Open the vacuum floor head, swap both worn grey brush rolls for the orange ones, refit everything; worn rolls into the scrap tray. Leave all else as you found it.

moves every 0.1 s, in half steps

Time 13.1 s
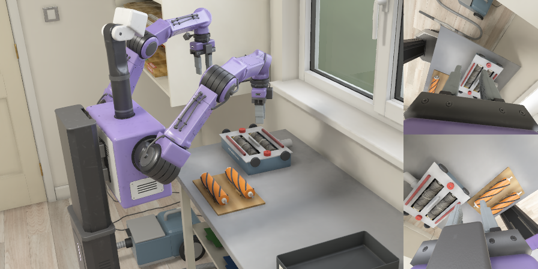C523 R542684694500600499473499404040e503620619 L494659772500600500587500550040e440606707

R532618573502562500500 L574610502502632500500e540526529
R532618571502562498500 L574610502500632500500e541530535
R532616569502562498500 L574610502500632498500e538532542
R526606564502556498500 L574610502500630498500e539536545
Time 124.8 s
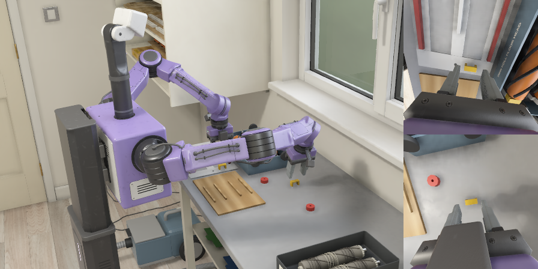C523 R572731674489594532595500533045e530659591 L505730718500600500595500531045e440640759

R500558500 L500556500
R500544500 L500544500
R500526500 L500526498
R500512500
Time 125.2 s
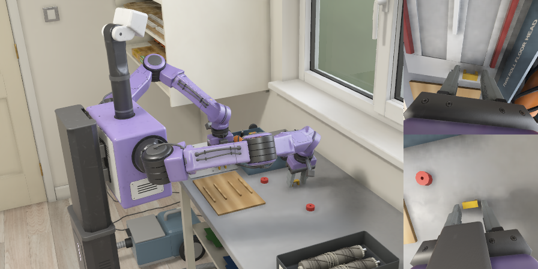C523 R572739674489594532595500533045e531663592 L505738718499600500595500531045e443645759

hold
hold
R498500500500500500472 L498500500500500500472
hold
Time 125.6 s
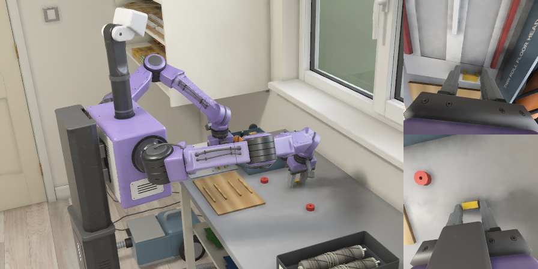C523 R572740674489594532595500533040e531663592 L505739718500600500595500531044e443645759

hold
L500500500
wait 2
R500474500 L500472500
R500444500 L500440502
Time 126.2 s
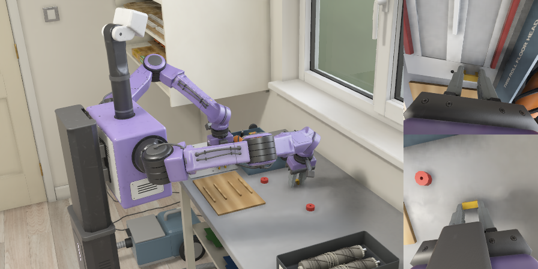C523 R572739675489594532595500533031e531663592 L504738718500600500595500531031e443644759

R499408506e494462491 L504402511e466462502
R493388518e494456499 L507384527e458462506
R486392545 L519396559
R476410576 L532422594
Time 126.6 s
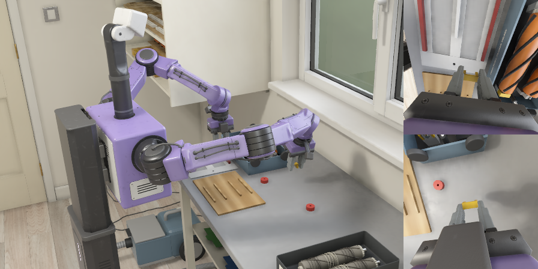C523 R571723677489594532595500533031e530656592 L506721721500600500595500531031e437638760

R469442606 L542456622
R464468623500502500500 L546480636
R462488629 L547496640e499534516
R460498630 L547502638
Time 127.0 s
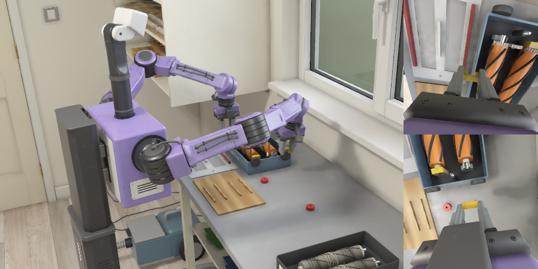C523 R565716698489594532595501532031e527653607 L514716744499600499595501531031e434641762

R461506626 L547506638
R464514619 L543510630
R472530589 L533528600
R482540556 L520542563
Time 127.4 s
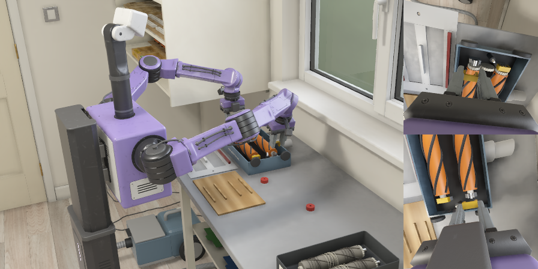C523 R559718716489594532595501532031e521658626 L520718764499600499595501531031e438646763

R492536524 L510538529
L506522509
hold
hold
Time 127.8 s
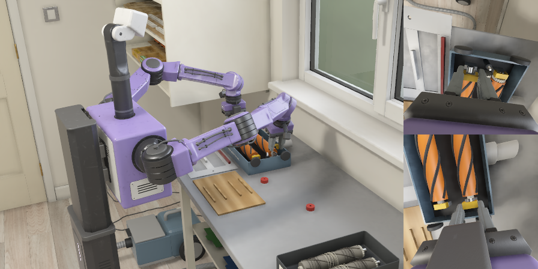C523 R559722717489594532595500532031e520661629 L521722767500600500595500531031e439649763

hold
hold
R502518498 L500514500500498500500
R502534498 L502528500
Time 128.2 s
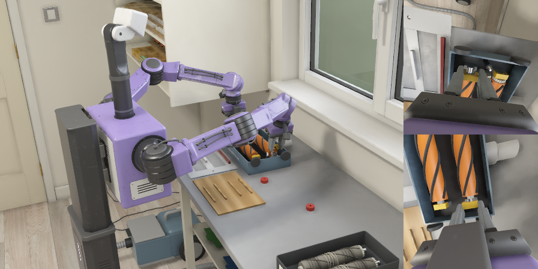C523 R559722717489594532595500532031e520661629 L521722767500600500595500531031e439649763

R502548498e504532499 L502540498
R502548500e503532504 L502540498
R502534500 L502528498
R500518500
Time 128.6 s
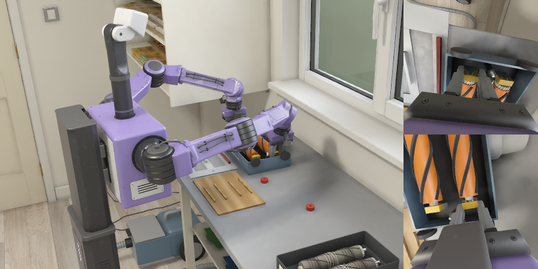C523 R559730717489594532595500532031e520666630 L522729766499600500595500532031e441652763

R497504505
R496502509
L500506500
R499504504 L500512500
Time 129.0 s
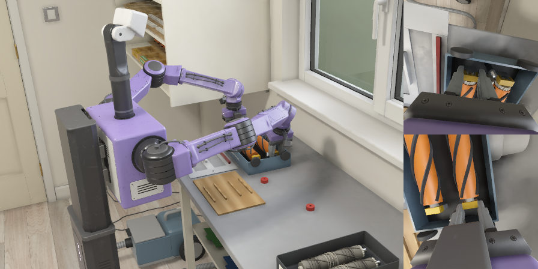C523 R559730718489594532595500532031e519666631 L521729766500600500595500532031e441652763

R500512500 L500518500
R500520500 L500520500
R500530500 L500530500
R500540500 L500538500
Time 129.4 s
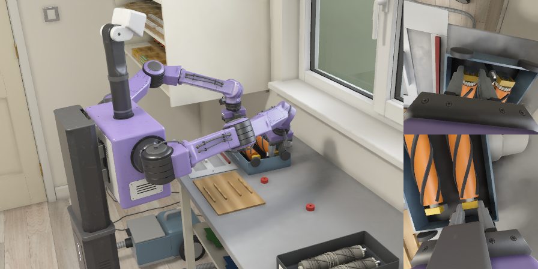C523 R558730718489594533595500531031e519667631 L521730766501600500595499532031e441652763

R500542500498500500500 L500540502
hold
hold
hold
R500526500 L500524500
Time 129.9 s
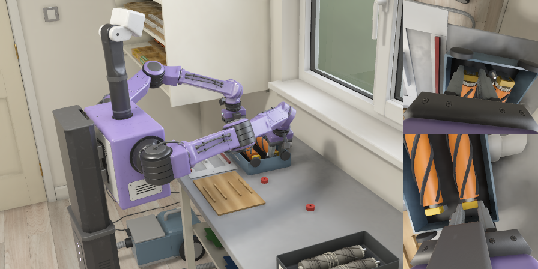C523 R558730718490593535595499531031e520667630 L521730766501600501595498532031e441653763

R500512500 L500512500e495508505
R500504500 L500504500e493500503
R500496500 L500496500e494500503
L500494500
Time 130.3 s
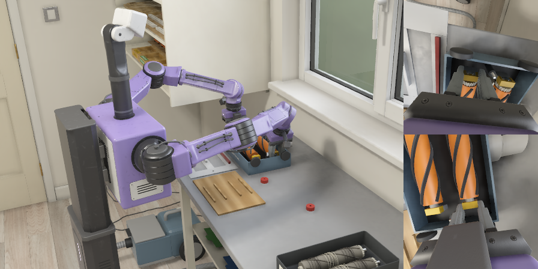C523 R558730718489594534595500531031e520666630 L522730766500600500595500532031e441653763

hold
hold
hold
L500498500
R500500498498500500511 L500500500500500500511
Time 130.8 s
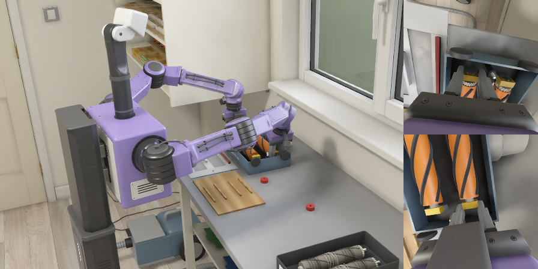C523 R559730718489594533595500531031e520666630 L522730766500600500595500532031e441653763

hold
hold
hold
R500496500 L498498500
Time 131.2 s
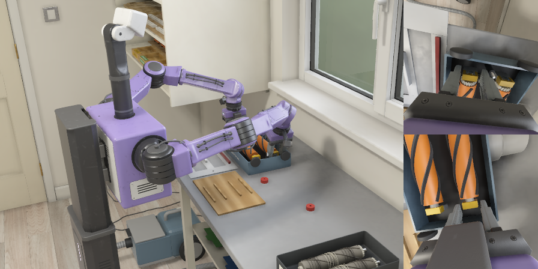C523 R559730718489594532595500531042e519666631 L522730766500600500595500532042e441653763

R500470500 L498476498
R497436494500502498500 L495448497
R483410473493508497500 L477426484
R464404442487514496500 L451420469
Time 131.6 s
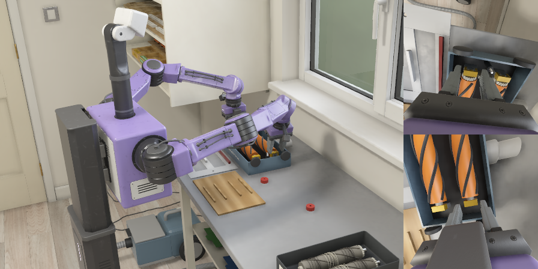C523 R558723717490594532595500530042e520661628 L521724766500600500595500532042e439650763

R441422405481522496500e521386396 L421440448
R427444382475526495500e511388386 L402466433e408472528
R418462367473530495500 L388490426e402486529
R417470363471532495500 L386498424498500500488e403496527
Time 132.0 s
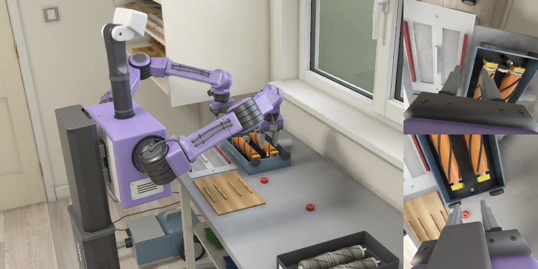C523 R550712704496597523598499520042e523642611 L509716758500600500595500532042e425644767

R417472363469532498500 L386502424e406498520
R417472365469530500500 L392504427e416506516
R427474384472526501500 L413518441e439512512
R444480407478522502500 L442530460e465516509
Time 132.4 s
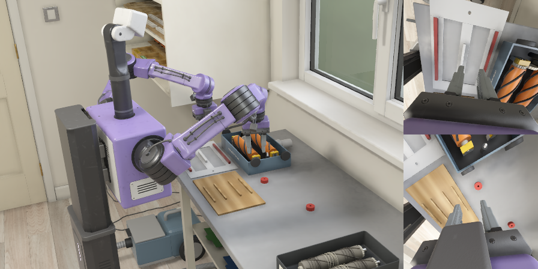C523 R535707680501600506600499500042e518628597 L489716745501600500595499532030e411644770

R465488444 L470530481e485516507
R485496472 L488520492e496508503
hold
hold
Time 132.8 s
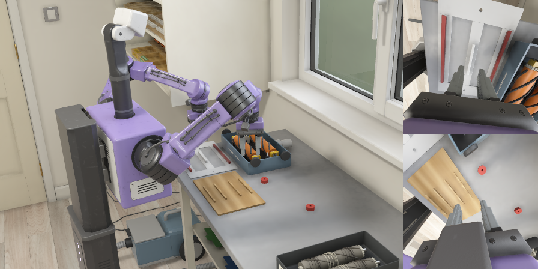C523 R530705673500600500600500494042e515625594 L486720743500600500595500532030e409646771

R500500498498500500500
hold
hold
L500530500
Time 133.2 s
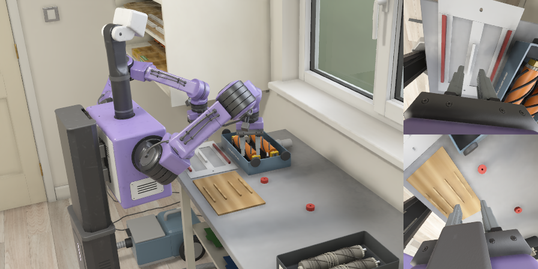C523 R530705672500600500600500494042e515625594 L486720743500600500595500532030e409646771

L500560500500502500500
R500500500 L500590500
L500598500
L498586500e523530506
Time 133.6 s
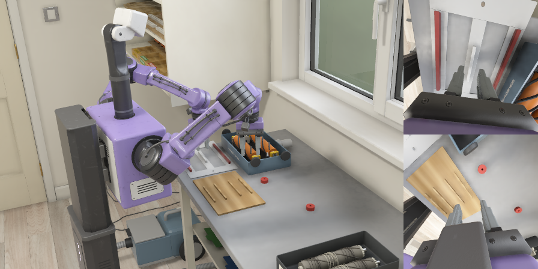C523 R530705672500600500600500494042e515625594 L486732743500600500595500531030e412649772

L498566498e517526505
L500538498e509518504
hold
L500504500502500500500
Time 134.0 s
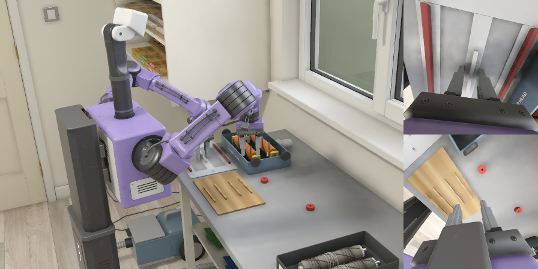C523 R530705672500600500600500494042e515625594 L486740742500600499595500531030e415652772

hold
hold
L500500500500500500470
hold
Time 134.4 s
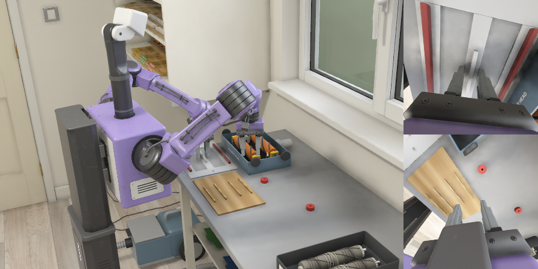C523 R530705672500600500600500494042e515625594 L486740743500600500595500531021e415652772

hold
hold
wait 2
L500472500
L500444500
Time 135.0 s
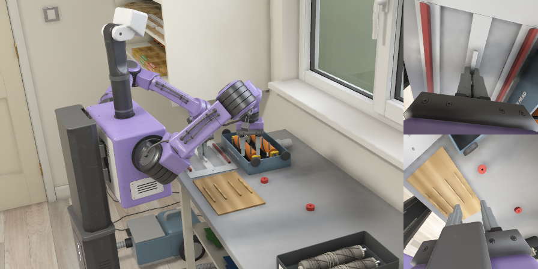C523 R530705673500600500600500494042e515625594 L486739743500600500595500531007e415652772

L500416500
L502402498
L510400498e486468490
L526408499e504468489
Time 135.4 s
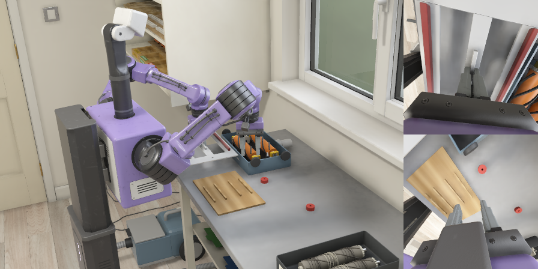C523 R530705672500600500600500494042e515625594 L486724743500600500595500531007e411647771

L563438500
L600466499
L628492498
L642502497e628494457
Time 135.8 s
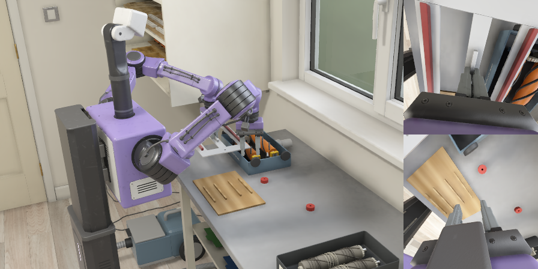C523 R530705672500600500600500494042e515624594 L502718743499600500595501531007e422642767

L646504499e627510451
L644504499e624522446
L642504499
L638504498
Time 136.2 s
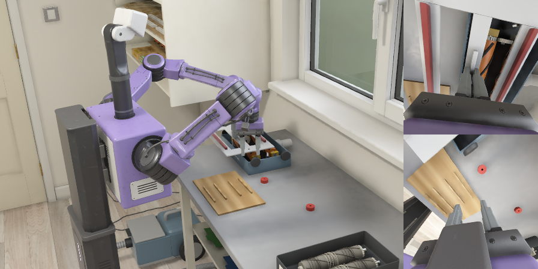C523 R530705673500600500600500494042e515625594 L525719743499600500595501531007e443644759

L620504498
L593502498
L557500499
hold
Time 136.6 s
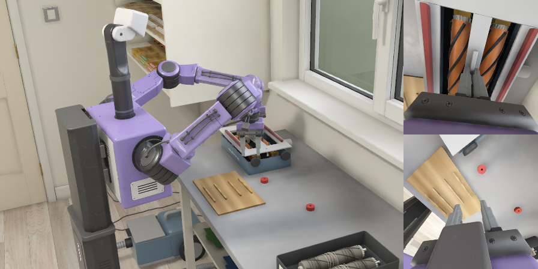C523 R531705672500600500600500494042e515625594 L540719742499600500595501531007e457649749

hold
hold
L498500502
hold
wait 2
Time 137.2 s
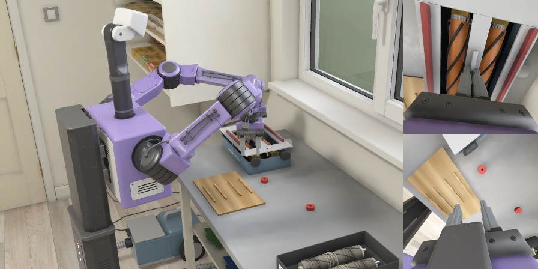C523 R530705672500600500600500494042e515625594 L540719742500600500595500531007e458650748

L500502500
L500506500
L500510500
L500512498
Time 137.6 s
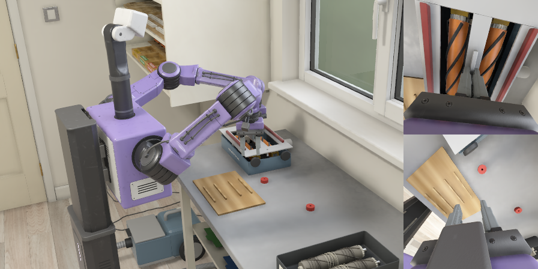C523 R530705672500600500600500494042e515625594 L540720742500600500595500531007e458650748

L500514498
L500514498
L500514500
L500512500
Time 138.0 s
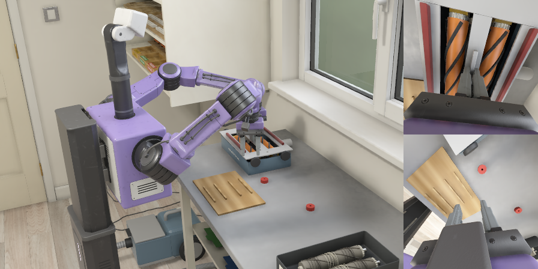C523 R530705672500600500600500494042e515625594 L540723742500600500595500531007e458651748

L500512500
L498512500
L498514500
L498512500
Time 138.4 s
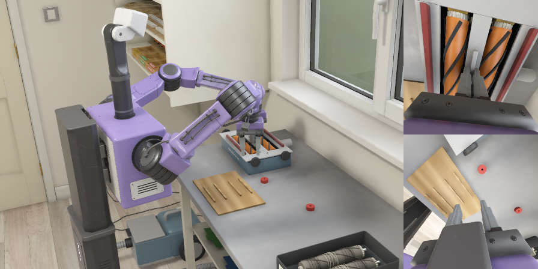C523 R530705672500600500600500494042e515625594 L540725742500600500595500531007e458652748

L500508500
hold
hold
R521504482500474500500 L500500500500500500523
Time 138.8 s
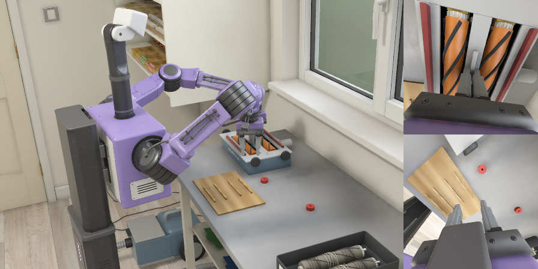C523 R530705672500600500600500495042e515625594 L540726742500600500595500531010e458652748

R546510463500444500500 L500498498
R576518439500410500500 L501472494e498492500
R593522423500388502500 L501444484500494500500e495476497
R602524413500376502500 L504436458500462500500e499464484
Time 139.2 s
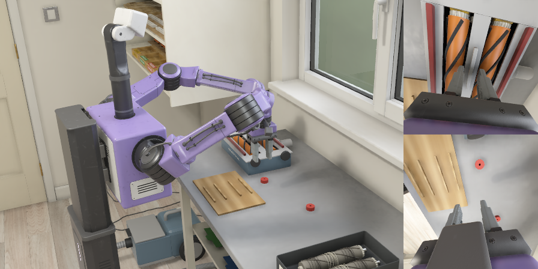C523 R542708663500600500591500542042e520632586 L540721741500600500594500533030e458651748

R605524411500370500500 L503448432500424500500e508454468
R605524411500368500500 L506472405500392500500e517454452
R607524410500368498500 L509486388500376500512e523454439
R607526410500368500500 L510496380500370500500e527458430
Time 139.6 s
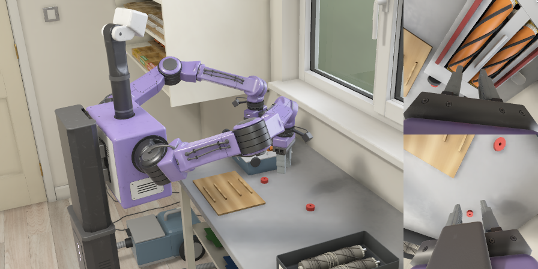C523 R559712649500600500539500592042e524644574 L541716726500600500561500579042e460644742

R606528413500370500500 L509500378498366500500
R594542419500378500500 L507500378498366500500
R579556432500394498500 L507500378498366500500
R554570453500428498500 L508500380500368500500
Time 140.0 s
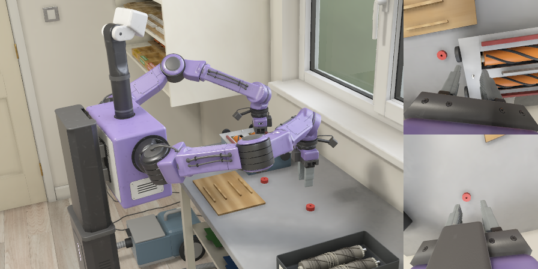C523 R574719636499600499473500596042e525654569 L543716706500600500491500600042e464637728

R532570474500460498500 L508504382500368500500e520484404
R514552489 L508518393500376500500
L505536407500390500500
L504554436500426500500
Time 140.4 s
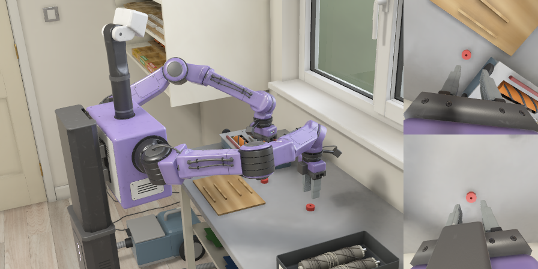C523 R577727633500600499463501593042e526659568 L544720689499600501430499571042e468636712

R498500502 L503562461500460498500
L501550484
hold
L500510500
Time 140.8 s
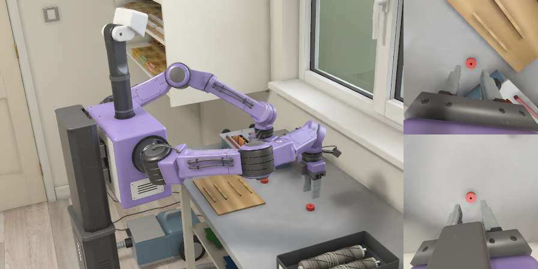C523 R577727633500600499463501593042e526659568 L544727686500600500423500563042e470639708

hold
hold
hold
R500522500 L498522500
R498544500502500500500e504524499 L498544500e510526510
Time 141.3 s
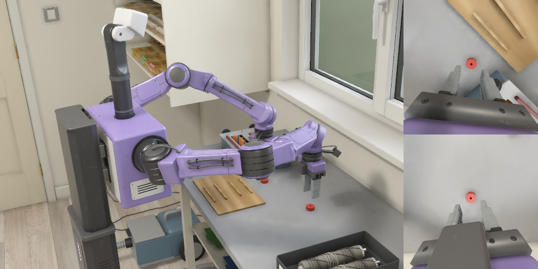C523 R577727633500600499463501593042e526659568 L544727686500600500423500563042e470639708

R498564500 L498562498e516540517
R500566500 L500564498
R500558500 L500556500
R498544500 L498544500
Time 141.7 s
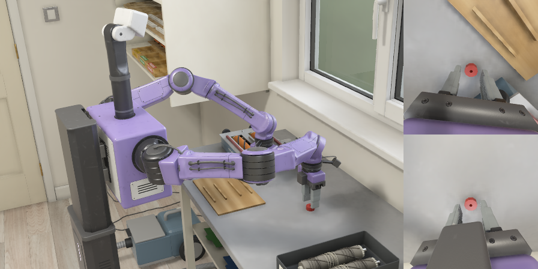C523 R577738633500600500463500593042e527664569 L544738686500600500423500564042e473645710

R498526500500500500500 L498526500
hold
hold
L500502500
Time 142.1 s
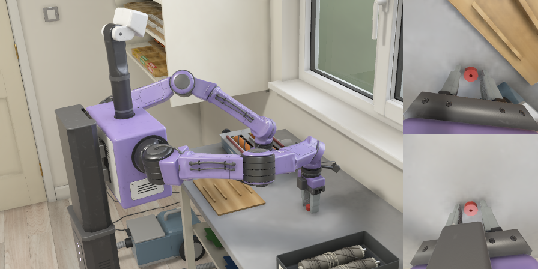C523 R577741633500600500463500593042e527665569 L544741686500600500423500564042e473647710

R500500500500500500482 L500500500500500500482
hold
hold
hold
R500500500500500500493 L500500500500500500493
R500500500500500500504 L500500500500500500504
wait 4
R500468500 L500472500
